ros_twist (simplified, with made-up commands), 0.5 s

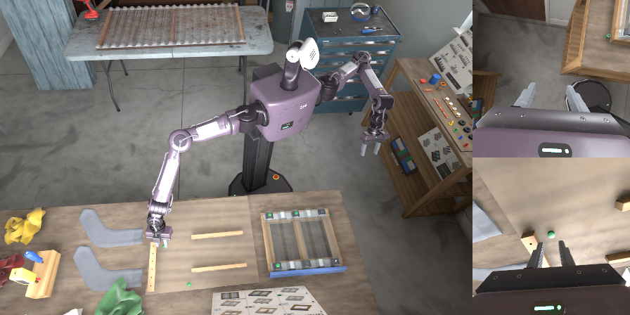R 261 -765 55, 22 -14 -97, 54 84 0, 30. L 356 386 204, 35 -11 -93, -34 -94 -1, 62. Base. Camera 802 -670 1404, -50 28 -82, 46 89 2

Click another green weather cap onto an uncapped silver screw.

right_twist: {linear: {x: -0.001, y: 0.001, z: -0.008}, angular: {x: 0.00, y: 0.00, z: 0.00}}
right_gripper: {position: 0.030}
left_twist: {linear: {x: 0.000, y: 0.000, z: 0.000}, angular: {x: 0.00, y: 0.00, z: 0.00}}
left_gripper: {position: 0.062}
cmd_vel: {linear: {x: 0.000, y: 0.000}, angular: {z: 0.000}}
